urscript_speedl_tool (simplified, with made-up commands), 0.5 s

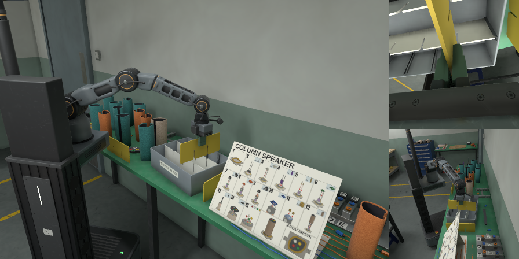R 39 507 1146, 0 100 -1, 62 0 -78, 2. Base. Camera 707, 1 36 93, 100 -2 0

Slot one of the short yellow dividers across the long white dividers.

speedl(in_tool([0.004, -0.002, 0.027, 0.01, -0.09, 0.00]), a=5)
rq_move(254)
set_base([0.000, 0.000, 0.000])
